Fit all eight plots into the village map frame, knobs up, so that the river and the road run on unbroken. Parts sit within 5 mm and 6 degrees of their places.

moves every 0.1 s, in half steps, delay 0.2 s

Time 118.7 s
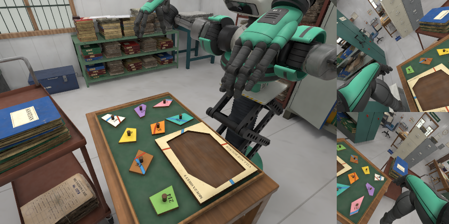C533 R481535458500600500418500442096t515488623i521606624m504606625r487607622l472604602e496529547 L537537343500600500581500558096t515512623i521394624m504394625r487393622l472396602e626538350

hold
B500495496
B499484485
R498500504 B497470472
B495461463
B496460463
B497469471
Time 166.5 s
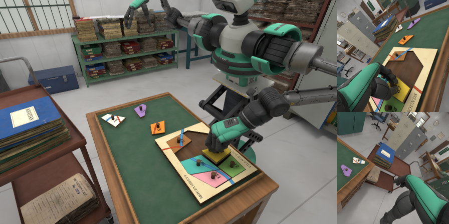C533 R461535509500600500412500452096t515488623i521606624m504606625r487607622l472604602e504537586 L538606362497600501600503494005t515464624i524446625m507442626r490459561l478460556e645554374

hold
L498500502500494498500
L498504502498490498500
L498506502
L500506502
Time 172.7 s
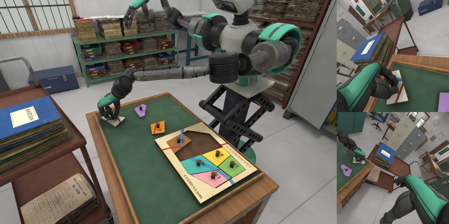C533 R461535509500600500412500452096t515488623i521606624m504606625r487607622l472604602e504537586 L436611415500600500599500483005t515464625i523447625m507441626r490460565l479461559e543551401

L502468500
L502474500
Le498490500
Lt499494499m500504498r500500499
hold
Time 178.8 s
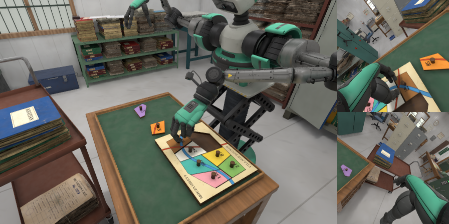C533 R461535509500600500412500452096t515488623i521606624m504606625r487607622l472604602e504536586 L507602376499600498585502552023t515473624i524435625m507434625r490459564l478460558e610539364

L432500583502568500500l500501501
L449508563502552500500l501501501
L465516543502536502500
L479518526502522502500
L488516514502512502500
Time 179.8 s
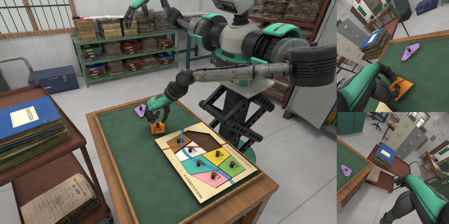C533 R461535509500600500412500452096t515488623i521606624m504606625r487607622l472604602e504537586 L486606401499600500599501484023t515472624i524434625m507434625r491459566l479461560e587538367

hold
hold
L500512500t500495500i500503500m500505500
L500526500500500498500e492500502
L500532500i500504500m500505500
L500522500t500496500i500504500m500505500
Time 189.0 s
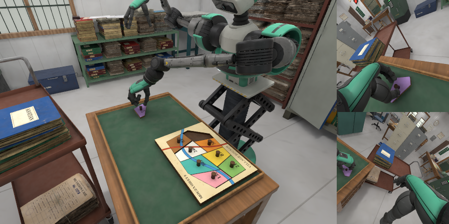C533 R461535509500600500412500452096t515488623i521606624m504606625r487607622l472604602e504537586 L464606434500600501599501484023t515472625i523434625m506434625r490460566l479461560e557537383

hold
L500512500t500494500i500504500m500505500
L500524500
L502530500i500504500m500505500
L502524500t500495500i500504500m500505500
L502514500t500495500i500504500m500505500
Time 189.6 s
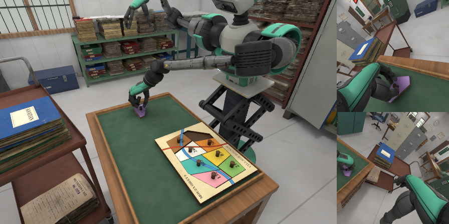C533 R461535509500600500412500452096t515488623i521606624m504606625r487607622l472604602e504537586 L464609434500600501599501484014t515467625i523438625m506438625r490460566l479461560e557539384

L500504500t499495500i500505500m500505500
Lt499498500i500505500m501500500
Lt499500499i500505500m500500499
Li500505500
Lt500497499i500502500m500502499
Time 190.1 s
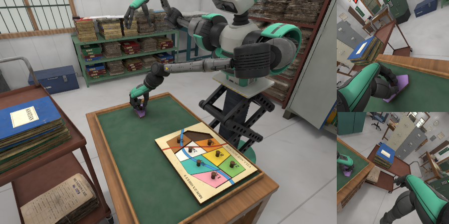C533 R461535509500600500412500452096t515488623i521606624m504606625r487607622l472604602e504537586 L464611434500600501599501484007t515464625i524443625m506442626r490460566l479461560e557540384

L500494500t500494499i500500499m500503499r500500498l500500499
L500484500r500500497l500500498
L500472500l500500497
L500466500r500500497e504480500
L500476500i500501500r500499498l501499498
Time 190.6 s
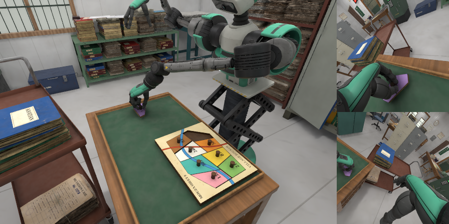C533 R460535509500600500412500452096t515488623i521606624m504606625r487607622l472604602e504537586 L464610434500600501599500484004t516463625i524446625m506441626r490460564l478461558e557540384

hold
hold
L500498500
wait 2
L514480490500492500500
L530464475498482500500
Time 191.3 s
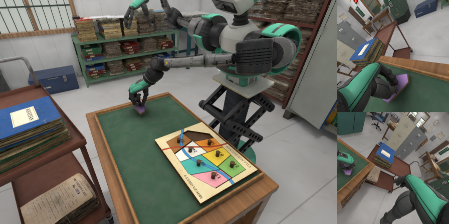C533 R461535509500600500412500452096t515488623i521606624m504606625r487607622l472604602e504537586 L464606434500600501599500484004t516463625i524447625m506441626r490459562l479460556e557537384

L555468455498468500500
L579488440498454500500e563472461
L599498424500442500500
L606500416500434500500
L610502412498432500500e583494460
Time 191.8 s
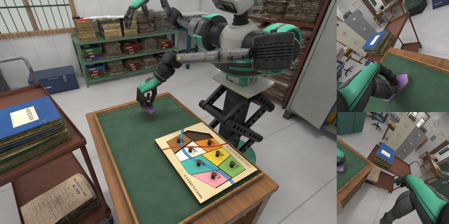C533 R461535509500600500412500452096t515488623i521606624m504606625r487607622l472604602e504537586 L477601424499600500600501509004t516463625i524447625m506441626r490459562l479460556e566532378

L612500412498432500500
L612498412498432498500
L610500414500432498500
L600500420498438498500e576512485
L589502430498446498500e568510489
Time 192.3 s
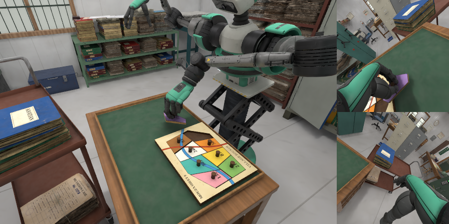C533 R461535509500600500412500452096t515488623i521606624m504606625r487607622l472604602e504537586 L504601402498600499578502563004t516463625i524447625m506441626r490459562l479460556e589532367

L569510447498458498500e550512493
L547520463500470498500
L528526477500482498500
L516524488500490498500
L508516494
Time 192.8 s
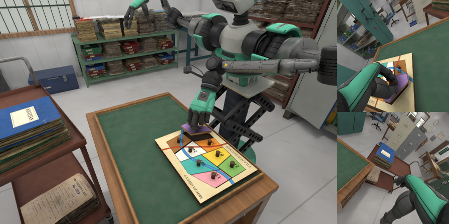C533 R461535509500600500412500452096t515488623i521606624m504606625r487607622l472604602e504537586 L522603388497600499549502587004t516463625i524447625m506441626r490459562l479460556e604536364

L504506498498498500500
hold
hold
hold
hold
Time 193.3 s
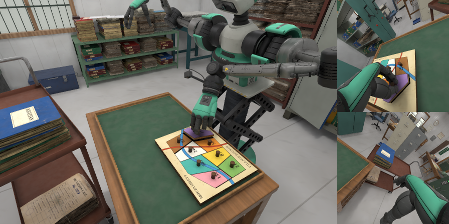C533 R461535509500600500412500452096t515488623i521606624m504606625r487607622l472604602e504537586 L524606387498600498546503589004t516463625i524447625m506441626r490459562l479460556e605538364

hold
L500502500498500500500
L498506500
L500508502498500500500
L500506500
L500508500t498496499
L500510500
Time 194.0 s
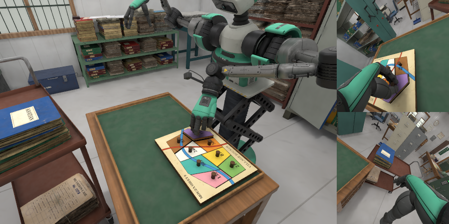C533 R461535509500600500412500452096t515488623i521606624m504606625r487607622l472604602e504537586 L524607387498600497546504589004t516463625i524447625m506441626r490459562l479460556e604538364

L500510502
L500508500
L500506500
hold
L502502500
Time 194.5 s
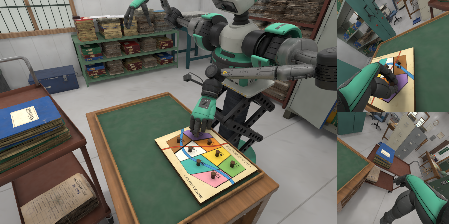C533 R461535509500600500412500452096t515488623i521606624m504606625r487607622l472604602e504537586 L523610387498600496546504589004t515463625i524447625m506441626r490459562l479460556e603538364

hold
hold
L500504500t500497499m500503499
Lt500499500m500501500
Lt500501500i500499500m500499500
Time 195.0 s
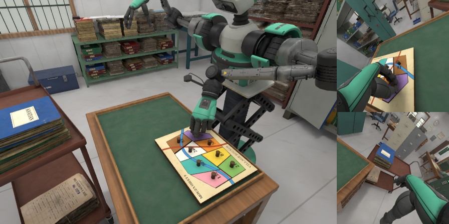C533 R461535509500600500412500452096t515488623i521606624m504606625r487607622l472604602e504537586 L523610387498600497546504589004t515462625i524447625m506440626r490459562l479460556e603539364

L500502500t500502500i500498500m500499500
L500490500t500503500i500497500m500498500
L500472500t500504500i500497500m500498499
L500444500t500507500i500493500m500495499r500500501l500500501e510480502
L502422502t500510500i500488501m500490500r500500502l500500502e516474506
L508402504t500514500i500484501m500486500e524472506
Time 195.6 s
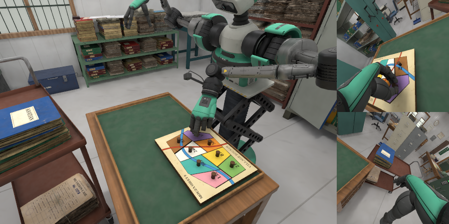C533 R460535509500600500412500452096t515488623i521606624m504606625r487607622l472604602e504537586 L523606387498600497546504589010t515466625i524444625m506437626r490459562l479460556e604538364

L514396508t500512500i500487501m500490500r500500502l500500502e524472508
L520394510i500492500m500496500r500500502
L524406512
L522434512r500501501l500501501
L514462508
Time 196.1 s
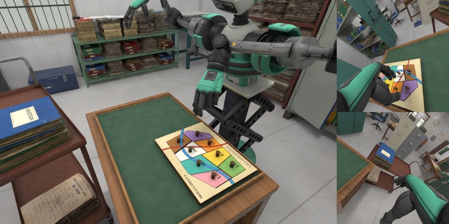C533 R460535509500600500412500452096t515488623i521606624m504606625r487607622l472604602e504537586 L526582389497600497546504589041t515481625i524426626m506424626r490459565l478460558e610531365

L506484504
hold
hold
hold
hold
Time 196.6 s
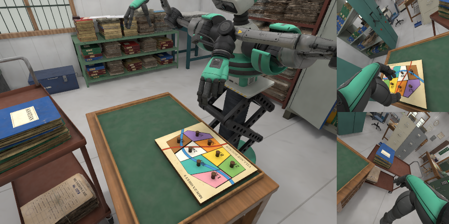C533 R460535509500600500412500452096t515488623i521606624m504606625r487607622l472604602e504537586 L529575390498600497546504589042t515482625i524425626m506425626r490460566l478461559e612530366

hold
hold
hold
hold
hold
